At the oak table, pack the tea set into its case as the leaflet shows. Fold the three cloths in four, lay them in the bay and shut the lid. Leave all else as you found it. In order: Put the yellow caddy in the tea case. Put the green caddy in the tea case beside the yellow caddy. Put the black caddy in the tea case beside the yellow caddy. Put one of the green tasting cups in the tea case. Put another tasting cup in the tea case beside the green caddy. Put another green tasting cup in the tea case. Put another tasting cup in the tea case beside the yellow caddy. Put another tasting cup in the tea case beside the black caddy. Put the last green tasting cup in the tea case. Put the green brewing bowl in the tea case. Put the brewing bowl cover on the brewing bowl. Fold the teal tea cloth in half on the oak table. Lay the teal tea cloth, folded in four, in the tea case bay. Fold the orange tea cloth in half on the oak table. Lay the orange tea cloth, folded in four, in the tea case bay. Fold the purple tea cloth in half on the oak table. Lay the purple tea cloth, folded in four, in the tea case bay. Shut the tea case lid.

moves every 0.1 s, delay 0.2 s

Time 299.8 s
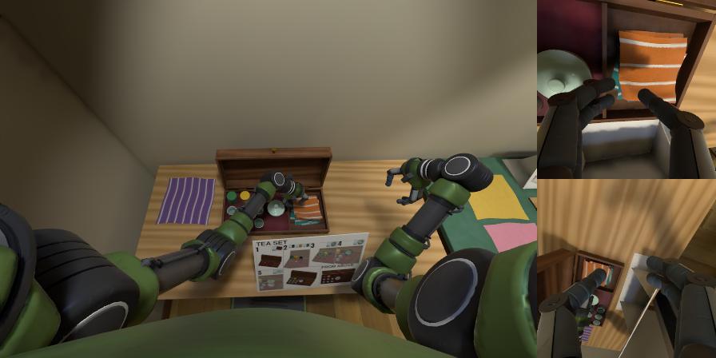C560 R612663332500600500544500410050t500466646i512533647m488533647e574652259 L535726348517599501598483504029t500524646i512478647m488478647e466649275 E503560

R466492519501495500500 L489446495499496503500
R466492519501495500500 L484448494499493503500i500497500m500497500
R466492519501495500500i500499500m500499500 L479450493499491503500t500502500i500498500m500498500
R466492519500496500500 L475452491499489504500
R466492519500496500500 L474452491499489504500i500499500m500499500
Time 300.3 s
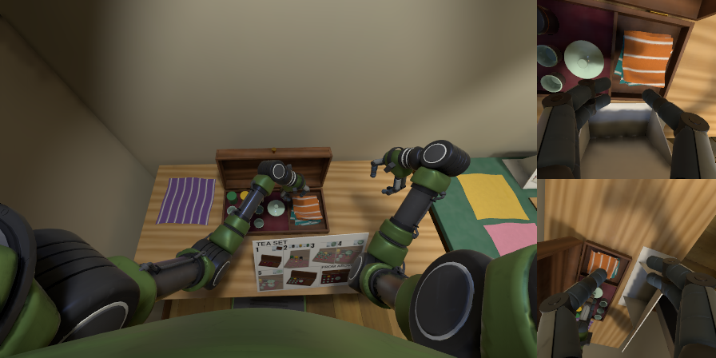C560 R599660340500600500550500413049t500467646i512533647m488533647e572652262 L531704347514599501599486510040t500529646i512473647m488473647e463651269 E503560

R466492520500495500500 L473453491499488504500i500499500m500499500
R466492520500495500500t500502500i500499500m500499500 L473453492499488504500i500499500m500499500
R466493519500495500500t500501500 L473453492499488504500
R466493519501495500500 L473452492499488504500t500501500i500499500m500499500
R466492519501495500500 L473452491498488504500
